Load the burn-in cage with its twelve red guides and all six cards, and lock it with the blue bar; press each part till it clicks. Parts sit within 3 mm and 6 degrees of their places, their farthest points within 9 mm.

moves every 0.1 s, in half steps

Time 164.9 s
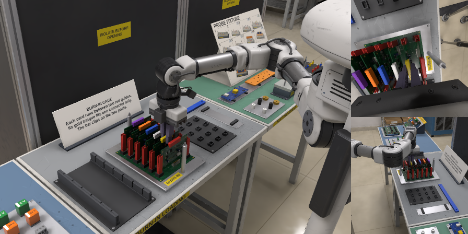C531 R501655475499600500577501436012e585594510

hold
hold
hold
R500498500
R500482500
R500464503
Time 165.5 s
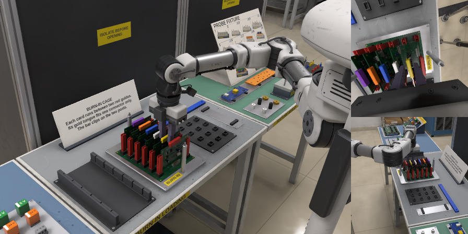C531 R501652475499600500577501436023e585593510

R502456517
R504460540500500500519
R507480570
R509500592
R511518604
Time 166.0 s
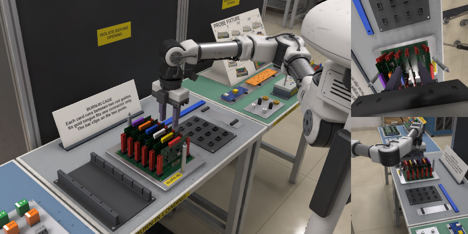C531 R502647490499600500577501436042e590590510

R510524605
R511526604
R511526604
R512526605
R510526605500498500500
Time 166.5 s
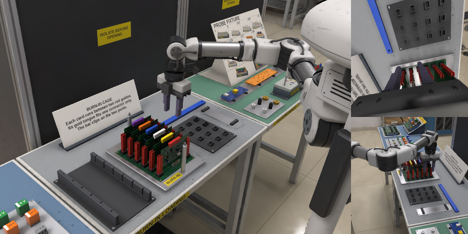C531 R504653516499600500577501436042e596594510

R510526605
R511528604
R511532601
R509538592
R505546571
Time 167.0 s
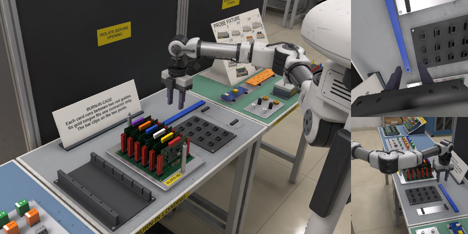C531 R507661541499600500577500436042e593598511

R504548545
R500536521
R501522507
R500510500
hold
